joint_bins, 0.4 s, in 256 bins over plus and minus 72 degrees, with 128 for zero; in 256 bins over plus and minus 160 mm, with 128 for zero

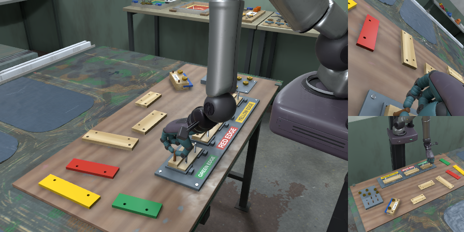R joints -36 53 16 127 58 -51 -16, 368 231 52, 8 -5 -100, 100 -1 8, 1, tips 19 35 106, 19 56 108, 6 45 63, -10 43 56, -22 42 51. Torso joints 777. Base. Camera -96 808 602, 55 -67 -50, -77 -64 1

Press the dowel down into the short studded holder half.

130 122 128 128 131 133 122 23 127 126 128 128 134 128 128 127 135 128 127 133 128 126 132 128 128 128 128
